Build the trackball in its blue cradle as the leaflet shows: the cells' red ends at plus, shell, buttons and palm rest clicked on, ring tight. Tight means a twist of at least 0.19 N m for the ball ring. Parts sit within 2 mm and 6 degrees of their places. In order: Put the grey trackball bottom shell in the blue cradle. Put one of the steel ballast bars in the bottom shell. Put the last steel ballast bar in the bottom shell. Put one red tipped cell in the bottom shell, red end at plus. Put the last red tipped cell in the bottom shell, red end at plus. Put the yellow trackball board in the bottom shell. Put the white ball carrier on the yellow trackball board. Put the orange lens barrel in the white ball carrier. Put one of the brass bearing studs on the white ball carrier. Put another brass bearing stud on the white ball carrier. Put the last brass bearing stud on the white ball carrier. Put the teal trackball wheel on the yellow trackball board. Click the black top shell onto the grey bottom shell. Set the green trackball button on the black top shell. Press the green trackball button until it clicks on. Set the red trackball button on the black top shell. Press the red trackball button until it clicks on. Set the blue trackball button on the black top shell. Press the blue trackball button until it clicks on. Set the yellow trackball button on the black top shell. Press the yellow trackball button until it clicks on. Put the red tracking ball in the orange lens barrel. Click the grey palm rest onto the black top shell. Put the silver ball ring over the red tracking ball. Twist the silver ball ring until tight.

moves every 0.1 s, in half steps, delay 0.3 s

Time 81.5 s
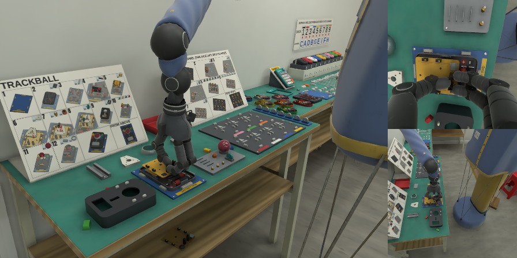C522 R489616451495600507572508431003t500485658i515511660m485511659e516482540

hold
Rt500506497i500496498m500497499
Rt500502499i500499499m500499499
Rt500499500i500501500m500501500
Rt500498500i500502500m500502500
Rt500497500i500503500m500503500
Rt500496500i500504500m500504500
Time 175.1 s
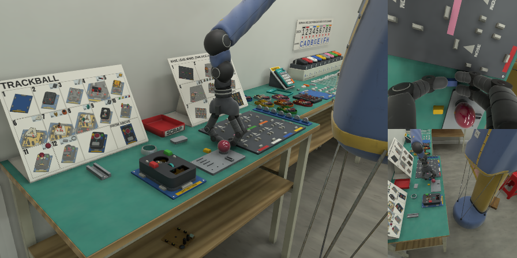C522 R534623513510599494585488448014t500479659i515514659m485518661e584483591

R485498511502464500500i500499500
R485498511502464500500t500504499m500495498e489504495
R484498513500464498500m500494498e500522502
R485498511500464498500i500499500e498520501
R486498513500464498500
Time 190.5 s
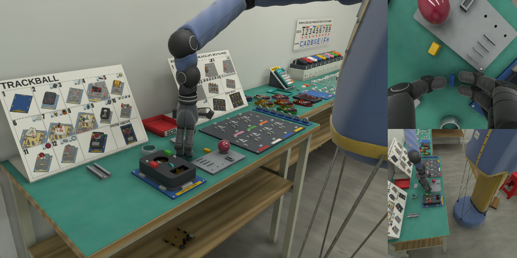C522 R500622492500600500484500401022t500477658i515521660m485521660e553494575

R500494492
R500494492
R498494491
R501494490
R501494490
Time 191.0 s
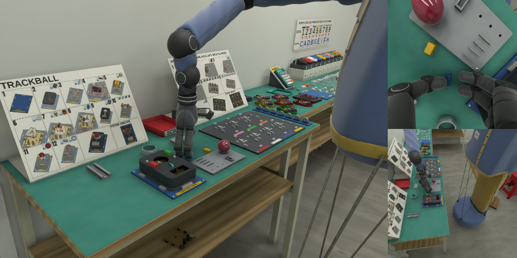C522 R499622490500600500484500401022t500477658i515521660m485521660e551494574

R500494492
R498496491
R498496491
R500496492
R500496492
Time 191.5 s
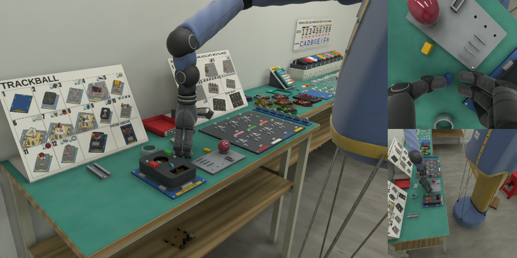C522 R499621488500600500484500401022t500477658i515521660m485521660e550494573

hold
R500496498
R502494500
R502494500
hold
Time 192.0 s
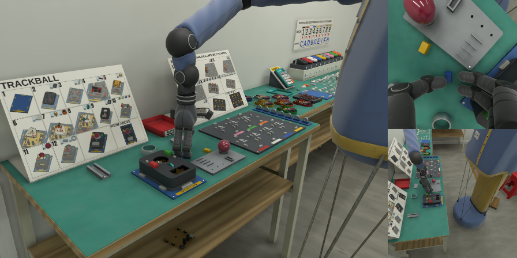C522 R499621486500600500484500401022t500477658i515521660m485521660e549494572

hold
R503506505
R503514511500502498500
R504518507
R502516500
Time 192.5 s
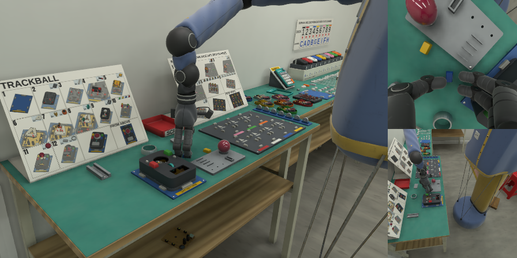C522 R499620487500600500484500401022t500477658i515521660m485521660e549493572

R500510498
hold
hold
Rt500504500i500495499m500496500
Rt500505500m500495500
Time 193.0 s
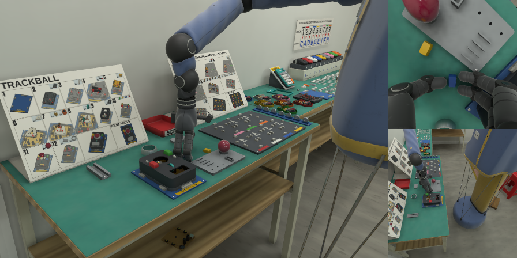C522 R499625489501600500483500401022t500477658i515521660m485521660e550496573

Ri500495500m500495500
Rt500503500i500495500m500495500
Rt500503500i500495500m500495500
Rt500498500i500499500m500498500
Rt500500499i500500499m500499499
Rt500502498i500498498m500498498
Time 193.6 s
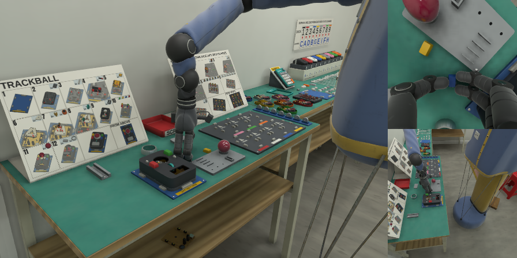C522 R499624489501600500483500401010t500482659i515515660m485515660e550496573

Rt500504498i500498499
Ri500497499m500498499
hold
hold
R500492498e500494500
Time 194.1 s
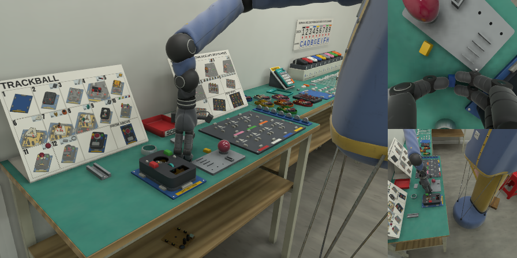C522 R499625489501600500483500401010t500482658i515515660m485515660e550496573

R500488498m500497499e501488502
R500484498
R501484496
R501488496
R500494498
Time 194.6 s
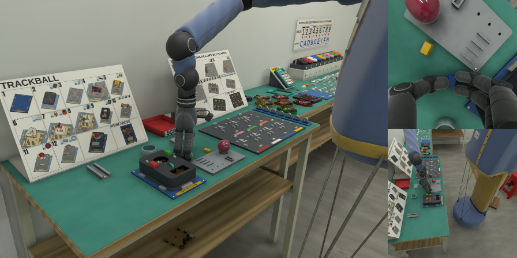C522 R499623489501600500483500401010t500482658i515514660m485514660e550494573

hold
hold
R500494498
R501490496
R500476494501502502500
R497462487501508502500
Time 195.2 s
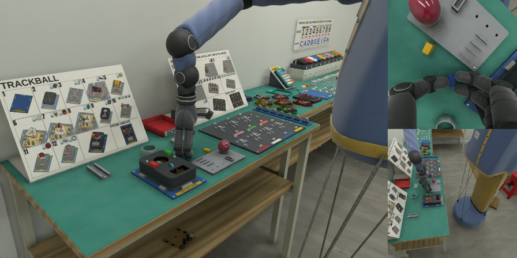C522 R499621489501600500483500401010t500482658i515514660m485514660e550493573

R490450468500522500500
R482446448500536500500
R475452428500548502500e443448458
R471466418498554501500e436454451
R474480425498548501500e451488458
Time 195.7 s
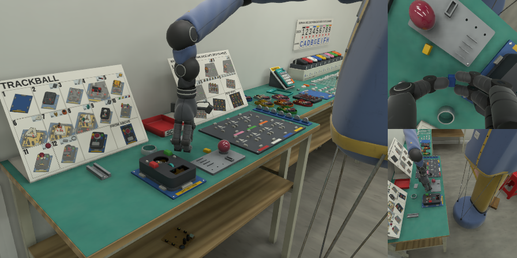C522 R497612484500600500471500404010t500482658i515514660m485514660e546489570

R482498442498540501500
R489510462498526501500
R493516480500514502500
R496510491500506502500
hold
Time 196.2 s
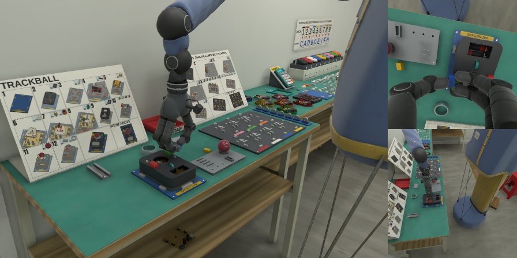C522 R491607467498600499436498424010t500482658i515514660m485514660e534484560

hold
R503502497
R503508497500502500500
R500510498
R500508498
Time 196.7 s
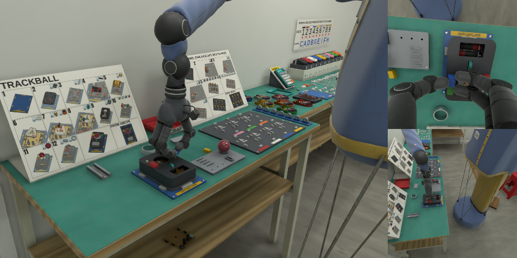C522 R490609464497600498431497428010t500482658i515514660m485514660e532487558

hold
hold
R500498498
hold
Rt500503500i500498500m500498499
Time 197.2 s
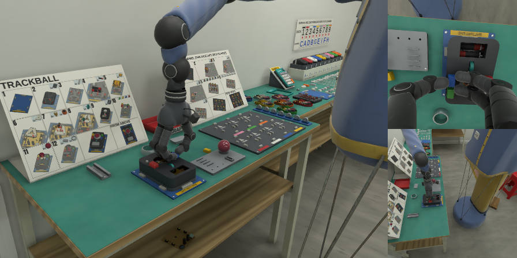C522 R490612464497600498430497429010t500482658i515514660m485514660e532489558

Rt500501500i500499500m500499500
Rt500499500i500501500m500501500
Rt500497500i500502500m500502500
Rt500496500i500504500m500504500
Rm500503500
Rt500500499i500503500m500503500
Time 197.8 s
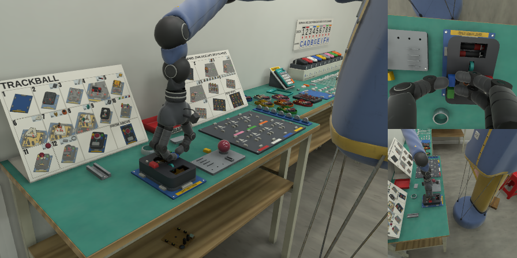C522 R490612464497600498430497429011t500481658i515515660m485515660e532489558

Rt500501500
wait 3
R501496496
R501494496
R500486498
R499478498
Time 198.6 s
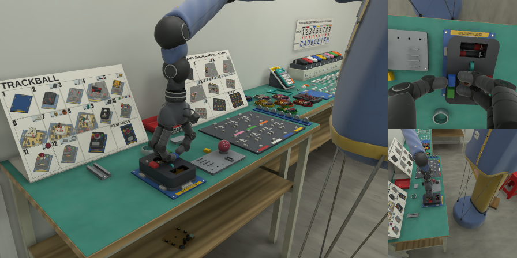C522 R490612464497600498430497429018t500479659i515519660m485519660e532489558

R489484485503500497500e482482483
R482498475503500495500e462476461
R485512480501500494500e471480470
R492518492500500498500e487488486
R502514499e496498499
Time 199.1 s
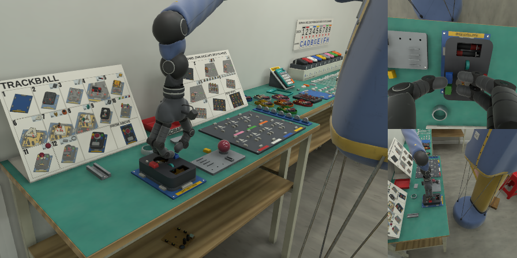C522 R489609462498600499430498428018t500479659i515519660m485519660e530486557

hold
Rt500499503
Rt500498504
R501504496
R501490496t500498505
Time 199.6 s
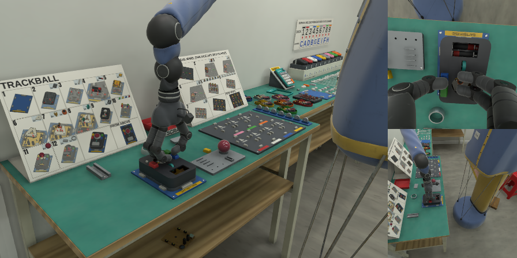C522 R487611461501600500430500428016t500480656i515519660m485519660e526481551

R502476499500498502500t500495505i500502500m500502500
R507470504500482500500
R514470512500462500500t500499499
R519478521500442500500t500501498e521472522
R524484527500426500500t500501498e523468522
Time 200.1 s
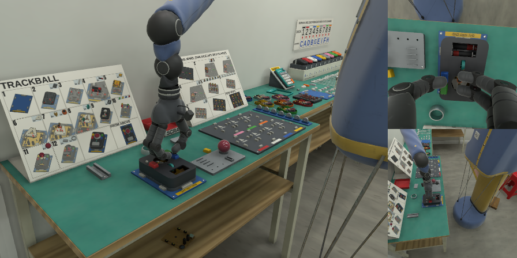C522 R488607462500600500434500424022t500476661i515521660m485521660e527479552

R526490529500418500500e527472525
R527494532500414498500t500500499e528476528
R527494532500414498500e528480526
R527496530500414500500e530482526
R529500532500414500500e530482526
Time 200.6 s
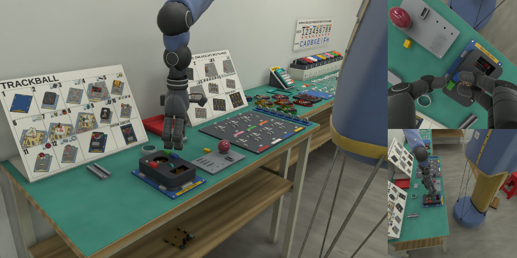C522 R493604469500600500490500401022t500477659i515521660m485521660e531472557

R527498532500414500500e529482524
R527502530500416500500e528486522
R527504532500416500500
R526504534500414500500
R527506532500414500500e531492523
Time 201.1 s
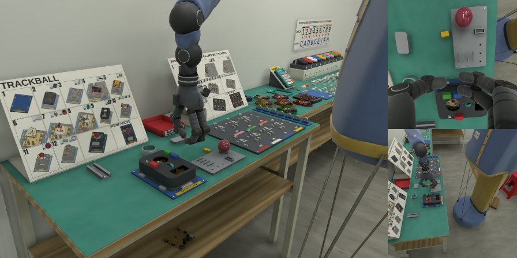C522 R502604479500600500572500431022t500477659i515521660m485521660e540465564

R529510530500414500500e530490520
R527510530500414500500e531496523
R527512532502414500500e529498522
R527518532500414500500e528500520
R527524530500416500500
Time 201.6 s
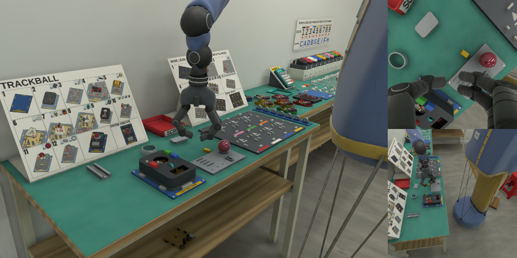C522 R508607488500600500600500498022t500477659i515521660m485521660e547462569

R527528530500418500500
R525534525500428500500e537546532
R518538519500444500500e544576538
R511536513502464500500e539580533
R507530506501482502500e524554519
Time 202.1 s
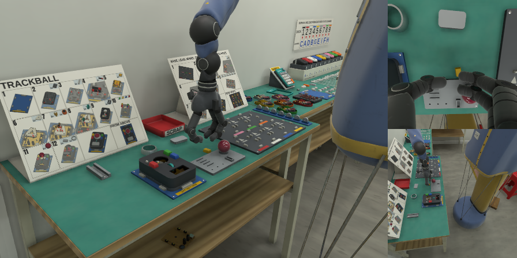C522 R515613497499600500571500570022t500477659i515521660m485521660e554463574

R502516499
hold
R501498496500500500500
hold
hold
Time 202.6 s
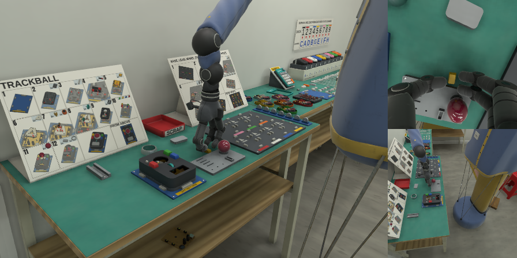C522 R517621499499600500553500585022t500477659i515521660m485521660e561478580

R500502498
R500506498
R500512498
R501516496500502500500
R501510496
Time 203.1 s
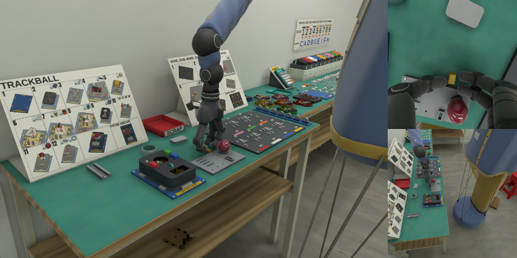C522 R517622499499600500553500585022t500477659i515521660m485521660e561478580

hold
hold
Rt500505500i500495500m500495500
hold
Ri500495500m500495500
Rt500503500i500495500m500495500
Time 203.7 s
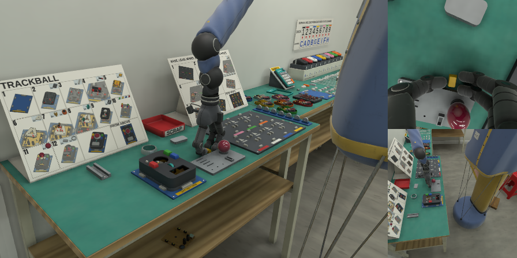C522 R517625499499600500554501584021t500477659i515521660m485521660e560480580

Rt500503500i500495500m500495500
Rt500499500i500499500m500499500
R500498498t500501499i500499499m500499499
Rt500503497i500498498m500498498
hold
Rt500504499i500497499m500497499
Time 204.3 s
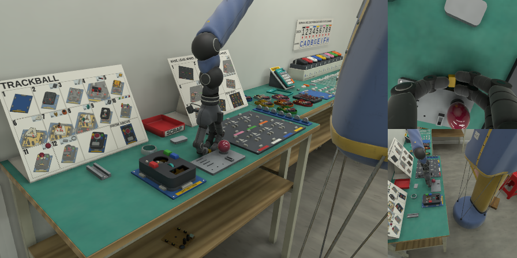C522 R517625499499600500554501584011t500481659i515515661m485515661e560480580

hold
hold
R500494498t500503498
R500488498
R500484498
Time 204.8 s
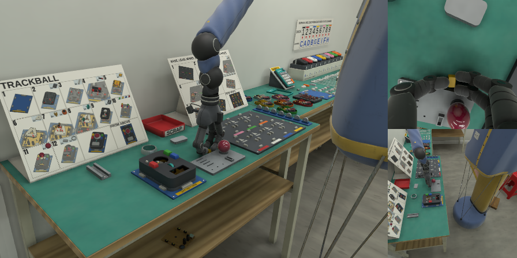C522 R517625499499600500554501584010t500482659i515515660m485515660e560480580

R501484496
R501488496
hold
hold
hold
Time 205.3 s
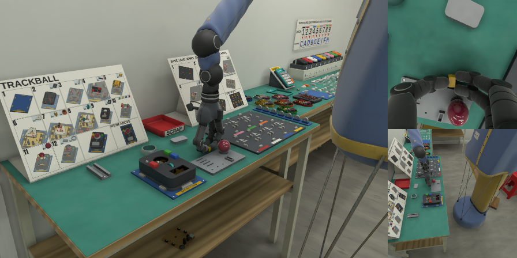C522 R517622499499600500554501584010t500482658i515515660m485515660e561479580

R492480498
R478460496
R459444490500504500500e485458488
R443440481500506500500
R426454467502506499500
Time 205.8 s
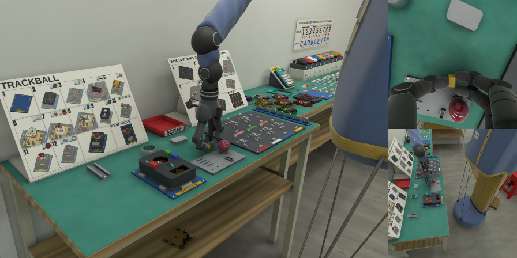C522 R516619499499600500554501584010t500482658i515515660m485515660e561477580

R415472453502506499500
R409482446500506500500
R411486446500508502500e435498448
R417488444500508502500
R423488439500508500500
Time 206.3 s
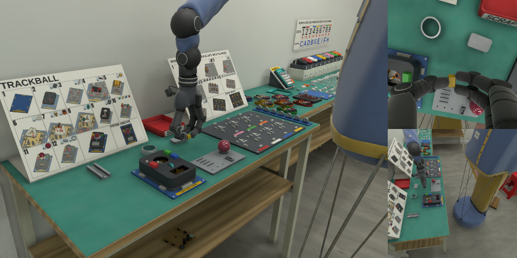C522 R494607490500600500559500581010t500482658i515515660m485515660e545469569

R430492435500508500500
R437496432501508502500
R450500429501508502500e445510440
R467502428500508500500
R491502432498508500500
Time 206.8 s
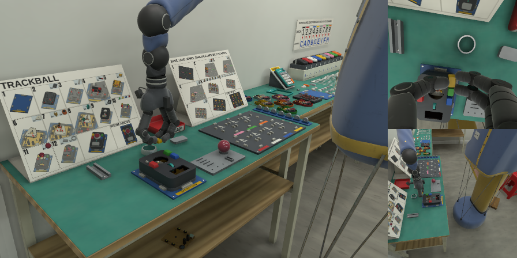C522 R475606475500600500564500577010t500482658i515515660m485515660e531469556

R512506439498508500500
R515512456
R513518474498502500500
R507512489
hold
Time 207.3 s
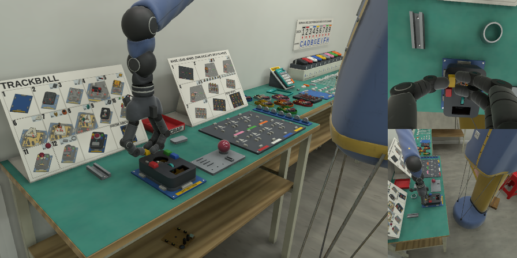C522 R471607457501600499570500572010t500482658i515515660m485515660e519472542

hold
hold
R499500496
R499506496
R500510498
R500508498
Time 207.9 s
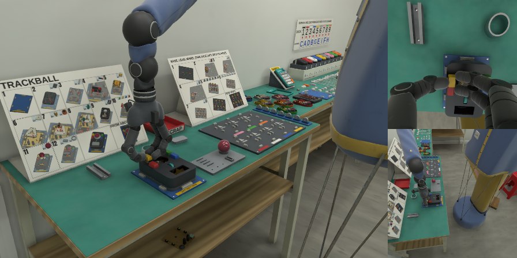C522 R472610456501600499570500571010t500482658i515515660m485515660e518475541

hold
R503500497
hold
hold
R500498498502500499500t500502499
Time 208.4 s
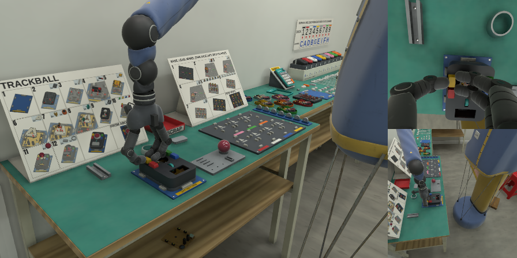C522 R471612456501600499570500571010t500482658i515515660m485515660e517477541

Rt500501500i500499500m500499500
Rt500499500i500501500m500501500
Rt500498500i500503500m500503500
Rt500496500i500504500m500504500
hold
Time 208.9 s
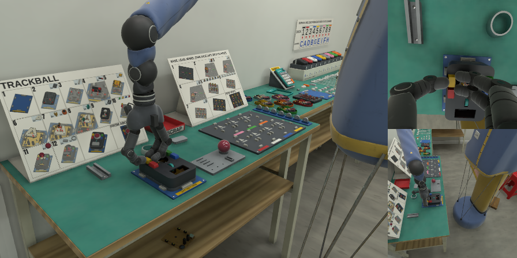C522 R472612456502600499570499571010t500482658i515515660m485515660e517477540

Rt500499500i500503500m500503500
hold
hold
hold
R500496498
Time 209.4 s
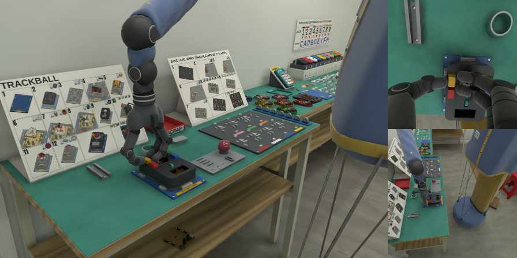C522 R472612456502600500570499571018t500478659i515519661m485519661e517477540

hold
R501494496
R501486496
R502478500
R514486512501500502500
R524498519503500505500
R517512515
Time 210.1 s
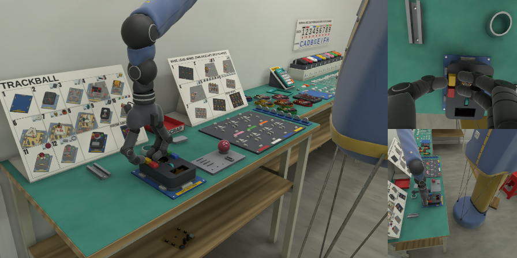C522 R471611455502600499570499571019t500479659i515520661m485520661e517476540

R505518503
R500514498
R502510499
Rt500499503
hold
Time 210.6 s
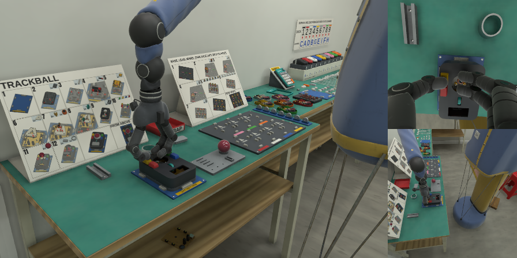C522 R474611459499600500570501571018t500479657i515520661m485520661e519476543

R504506499t500499504e497502495
R502490499t500499504e500490500
R506474501500502498500t500493504i500504499m500504499e505482505
R520468509500506498500t500485502i500513500m500513500
R542470521502510500500t500486500i500514500m500514500
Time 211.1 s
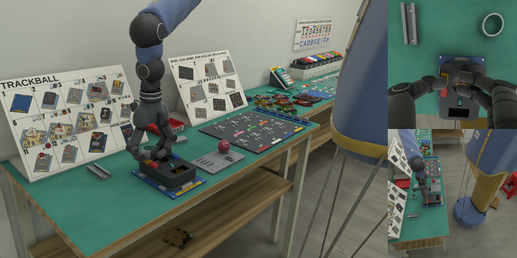C522 R474611459499600500570501571018t500479657i515520661m485520661e520475544

R566478540500516500500
R584486552500522498500
R594494559500526498500
R597498558500526498500t500500499e573502570
R597504558500524498500e577502569
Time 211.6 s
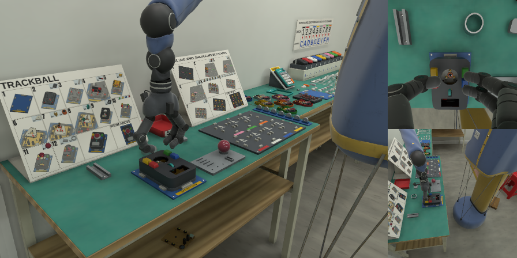C522 R483604464499600500576501565046t500464660i515533660m485533660e526471551

R595506557500524498500e580510566
R595510557500526498500e584516565
R593514555500526498500e585516561
R582518550500522498500e580520551
R568520540502516499500e568522542
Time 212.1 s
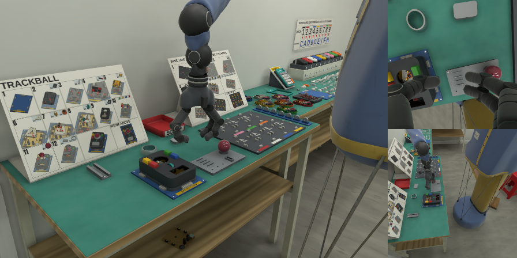C522 R509605481499600500589501546048t500464659i515535660m485535660e547472570

R547520526502512499500e545522526
R526516513e530514518
R512510503500502498500e518510511
R504502499e507506504
Re505498503
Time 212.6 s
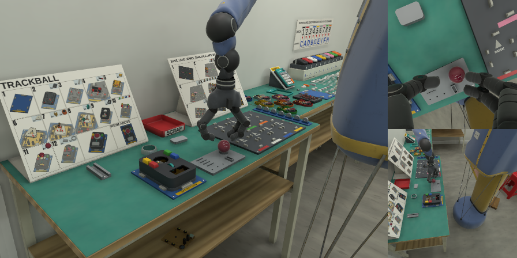C522 R530611494499600501596501527048t500464659i515535660m485535660e567477583

hold
hold
R500506498
R499512498
R499518496
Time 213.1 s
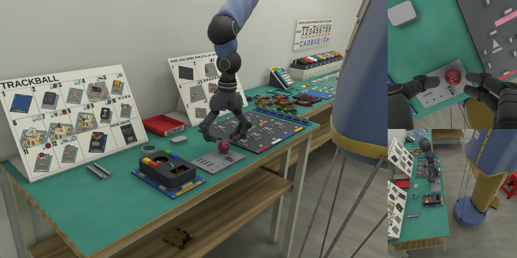C522 R531612495500600501596500527048t500464659i515535660m485535660e567477583

R500520498
R500518498
R500514498
R501508496
hold
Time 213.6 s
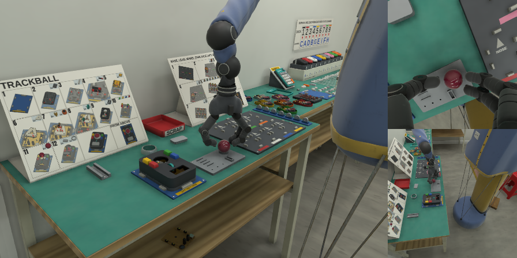C522 R531616495500600501596499527048t500464659i515535660m485535660e566481583

hold
Rt500504500i500496500m500496500
Rt500505500i500495500m500495500
Ri500495500m500495500
Rt500506500i500495500m500495500
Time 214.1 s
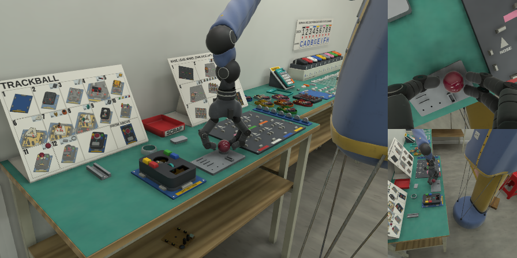C522 R531618495500600501596500527048t500464659i515535660m485535660e565482583

Rt500501499i500499499m500499499
Rt500502499i500499499m500499499
Rt500503498i500497499m500497499
Rt500504498i500497499m500497499
Rt500504498i500496499m500496499
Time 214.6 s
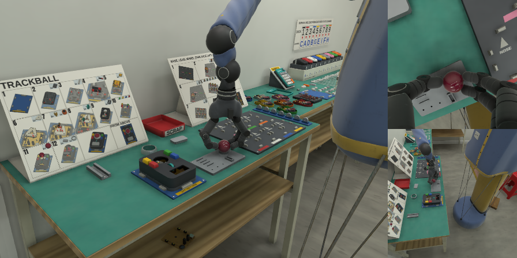C522 R531618495500600501596500527037t500469659i515529660m485529660e566482583

Rt500504499i500496499
hold
Rt500504499m500496499
Rt500505499i500496499
R500494498
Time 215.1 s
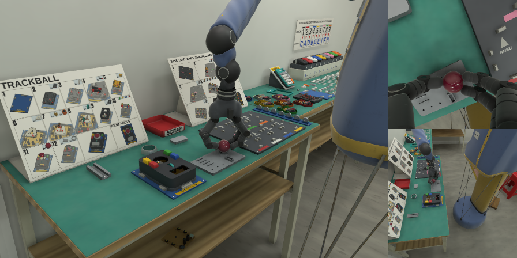C522 R531618495500600501596500527035t500470658i515528660m485528660e566482583

R500486498
R499474496500502500500
R490464489500506500500
R478458482502514500500
R453454467502528500500e457466475
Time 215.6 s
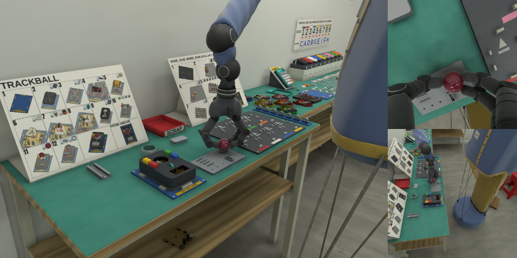C522 R530616495500600501596500527035t500471659i515528660m485528660e566482583

R428456451500542500500e436470459
R415466439500550500500e428482452
R409474435500554500500e422492443
R407480435500556500500e426498444
R408486433500558500500e427504440
